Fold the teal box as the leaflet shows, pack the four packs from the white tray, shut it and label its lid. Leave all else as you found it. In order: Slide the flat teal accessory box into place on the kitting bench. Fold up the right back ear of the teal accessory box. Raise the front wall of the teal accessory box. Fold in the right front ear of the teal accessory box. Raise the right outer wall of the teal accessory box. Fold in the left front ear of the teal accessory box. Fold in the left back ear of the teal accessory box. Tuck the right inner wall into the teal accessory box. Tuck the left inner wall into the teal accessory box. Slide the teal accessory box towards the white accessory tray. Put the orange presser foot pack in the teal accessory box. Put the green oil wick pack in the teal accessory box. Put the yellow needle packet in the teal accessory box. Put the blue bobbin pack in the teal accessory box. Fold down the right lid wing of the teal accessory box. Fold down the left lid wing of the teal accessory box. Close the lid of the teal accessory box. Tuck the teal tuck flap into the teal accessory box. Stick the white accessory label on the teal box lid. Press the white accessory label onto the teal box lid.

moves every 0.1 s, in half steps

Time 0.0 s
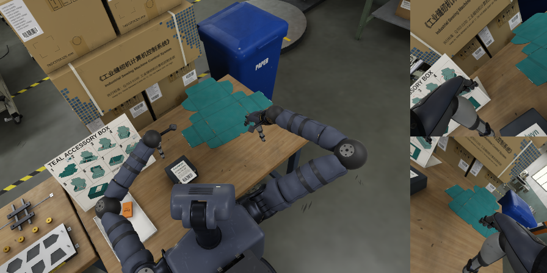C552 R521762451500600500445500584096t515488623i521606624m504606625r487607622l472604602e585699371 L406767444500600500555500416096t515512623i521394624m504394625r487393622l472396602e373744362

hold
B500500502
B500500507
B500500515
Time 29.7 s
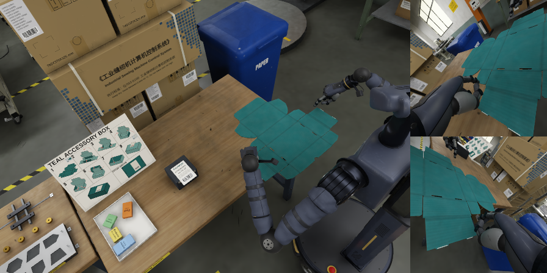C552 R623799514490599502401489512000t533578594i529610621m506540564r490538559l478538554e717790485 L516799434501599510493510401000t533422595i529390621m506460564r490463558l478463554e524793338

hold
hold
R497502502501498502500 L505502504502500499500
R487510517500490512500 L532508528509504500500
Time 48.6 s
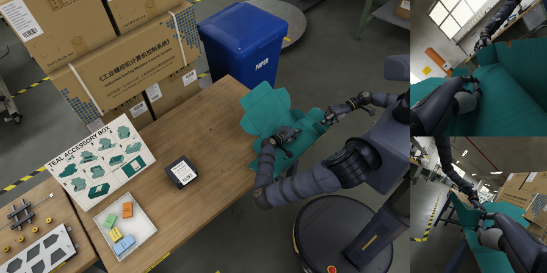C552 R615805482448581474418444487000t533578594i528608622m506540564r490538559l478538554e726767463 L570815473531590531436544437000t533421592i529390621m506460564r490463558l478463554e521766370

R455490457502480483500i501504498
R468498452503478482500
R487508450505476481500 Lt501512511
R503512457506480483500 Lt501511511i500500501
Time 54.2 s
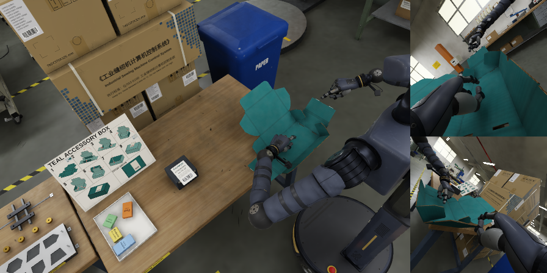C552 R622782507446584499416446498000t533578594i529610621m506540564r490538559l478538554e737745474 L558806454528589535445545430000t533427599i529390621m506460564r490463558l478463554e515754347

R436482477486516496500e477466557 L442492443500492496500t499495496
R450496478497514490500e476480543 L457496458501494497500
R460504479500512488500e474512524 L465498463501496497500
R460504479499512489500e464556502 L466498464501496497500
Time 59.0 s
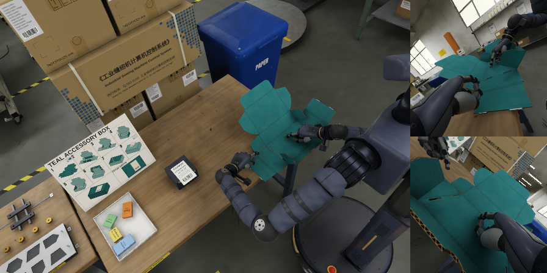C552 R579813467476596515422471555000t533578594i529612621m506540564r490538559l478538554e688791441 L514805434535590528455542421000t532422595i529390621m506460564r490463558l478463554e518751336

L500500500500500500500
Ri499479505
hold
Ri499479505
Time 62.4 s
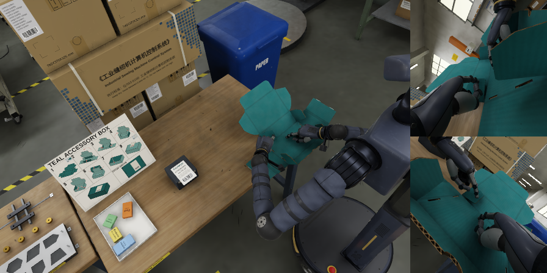C552 R579813467476596515421471555000t533578594i529610621m506540564r490538559l478538554e688792442 L535807460495586550453542422000t532422595i529388621m506460564r490463558l478463554e521759340

L493518511505496501500
L497492490496504498500
L500466468485514490500i500502501
L498450455478520485500
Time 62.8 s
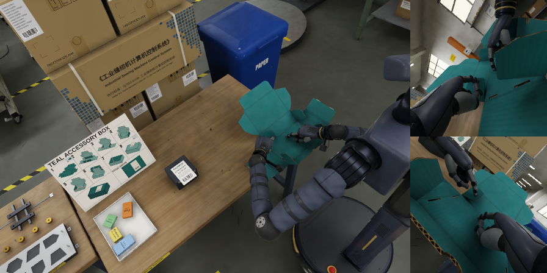C552 R579813467476596515421471555000t533578594i529609622m506540564r490538559l478538554e688792442 L535804456502589546451540423000t532422595i529389621m506460564r490463558l478463554e520757340

L494446453476520482500i500502501
Ri498481505 L490446455476514479500i500501500
L484446456474506475500
L482450460475498473500
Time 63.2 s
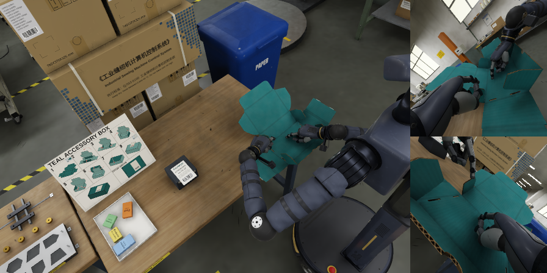C552 R579813467476596515421471555000t533578594i529610622m506540564r490538559l478538554e689792442 L533792445520594528451535420000t532422595i529390621m506460564r490463558l478463554e515747336

L478460466476492474500
L476468470476490474500
Ri499481504 L472472472476488474500
L479480480483490482500
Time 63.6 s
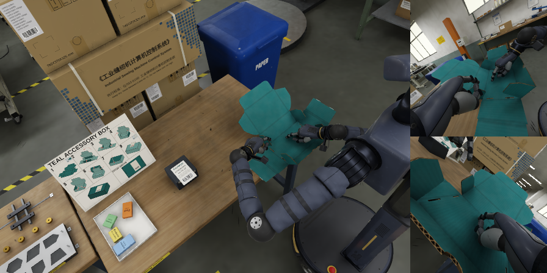C552 R579813467476596515421471555000t533578594i529609622m506540564r490538559l478538554e689792442 L529785438536592515464529411000t532422595i529390621m506460564r490463558l478463554e513740333

L489490493493496492500
hold
hold
L501502502
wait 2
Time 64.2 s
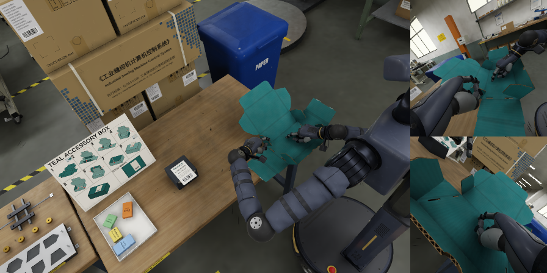C552 R579813467476596515421471555000t533578594i529609621m506540564r490538559l478538554e688792442 L528784437537592514465528411000t532422595i529390621m506460564r490463558l478463554e513739333

L501504502
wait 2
L498500501
Ri498482505 Lt501502503i499500500
Lt499517517i495501501m500500502r500500501
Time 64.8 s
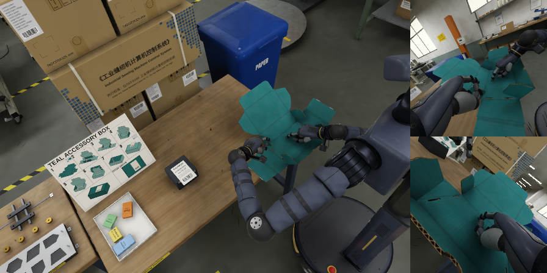C552 R579813467476596515421471555000t533578594i529610621m506540564r490538559l478538554e688792442 L529785437537592514465528411000t532422595i529390621m506460564r490463558l478463554e513739333

Lt494542529i491502502m500499505l501500501
Lt489569527i490504502m501497508r500499505l501499503
Lt487565514i492504502m501498507
Lt488548500i495502501m500498505r500497506l500499504
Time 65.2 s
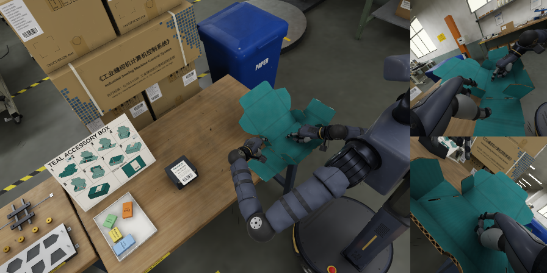C552 R579813467476596515421471555000t533578594i529610621m506540564r490538559l478538554e689792442 L529785437537592514465528411045t523486628i518394623m506458572r490462562l479462557e513739333

Lt492526495l500499503
Ll501500501
Lt499503499i500501500l501499501
L499498505496494493500t500488501i500508501
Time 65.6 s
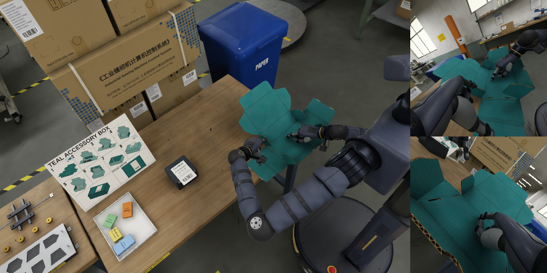C552 R579813467476596515421471555000t533578594i529610621m506540564r490538559l478538554e689792442 L529785437537592514465528411069t515511623i515397624m506457574r490460566l479461559e513739333

L496496514491484480500t500484501i500512501
L496496521489478472500t500486501i500509500
L496496521488476470500t500489500
L497496518488476470500t500495500i500507499
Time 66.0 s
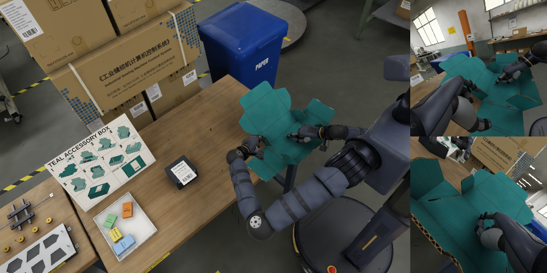C552 R579813467476596515421471555000t533578594i529610621m506540564r490538559l478538554e689792442 L528783441551585514483526405046t515494625i516410626m506457574r490460566l479461560e513741335

L497498518489478469500t500499500i500499500
Ri499481504 L495500519489478469500t500487499i500512500m500500499r500500498l500500499e500506507
L495500519489478472500t500498500i500504500m500500501r500501500l500501500
L495498519489478472500i500502500r500501500l500501500
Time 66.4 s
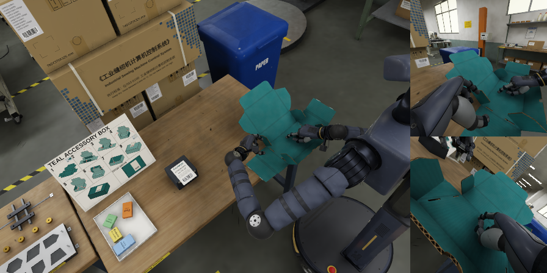C552 R579813467476596515421471555000t533578594i529610621m506540564r490538559l478538554e689792442 L528782444566573517505519402032t515485624i515419626m506457574r490460565l479461559e513743336

L498502517489478472500i500498500m500500501r500500501
L498504517489478472500l500499500
L497502518490478471500
L495504519490478471500
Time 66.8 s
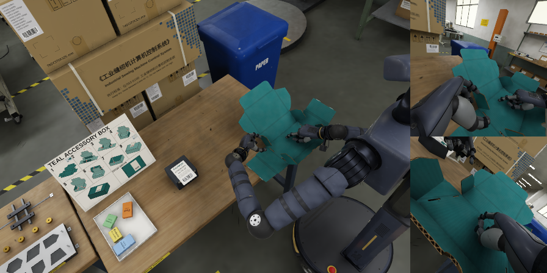C552 R579813467476596515421471555000t533578594i529610621m506540564r490538559l478538554e688792442 L528782448578558524524508403038t515489625i515417626m506457575r490460566l478461560e514745337

Ri499481505 L497506518489478472500
L497506518489478472500
L495508519490478471500
Ri498482505 L493510520490478471500
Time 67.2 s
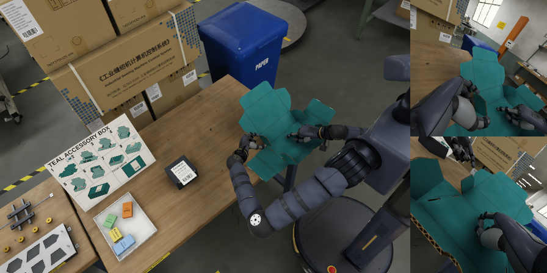C552 R579813467476596515421471555000t533578594i529610621m506540564r490538559l478538554e688792442 L527782453584543534540494408038t515489625i515417626m506457575r490460566l478461560e514747338

L493512520488478470500
L495514519489478472500
L499514519489478472500
L500512516489478472500
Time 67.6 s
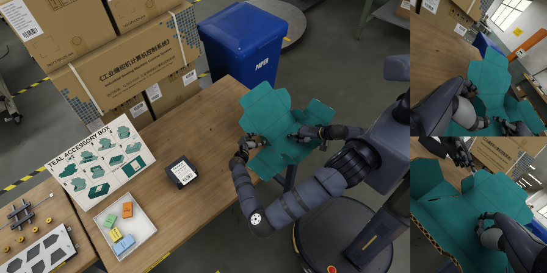C552 R579813467476596515421471555000t533578594i529610621m506540564r490538559l478538554e689792442 L526785457585527545551476417038t515489625i515417626m506457575r490460566l478461560e515749339

L503512514490478471500
L512514514491480473500
L522516515493484479500e497500506
Ri499481505 L532518516495490487500
